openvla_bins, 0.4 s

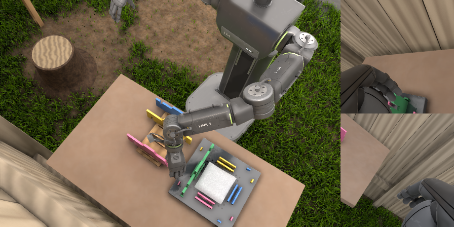R -193 -431 1225, 0 39 92, -68 67 -29, 81, tips 13 -10 103, 18 89 104, 3 90 105, -11 90 102, -24 88 86. L 0 202 1078, -11 36 92, -23 -91 33, 42, tips 13 -12 105, 17 -67 106, 3 -66 105, -11 -67 102, -23 -69 92. Base. Camera 1249, 0 -39 -92

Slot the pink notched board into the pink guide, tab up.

128 128 128 128 128 128 255 128 128 128 128 128 128 128 128 128 128 128 128 128 128 128 128 128 128 128 128 128 133 128 128 128 128 128 128 128 128 128 128 128 128 128 128 128 128 179 104
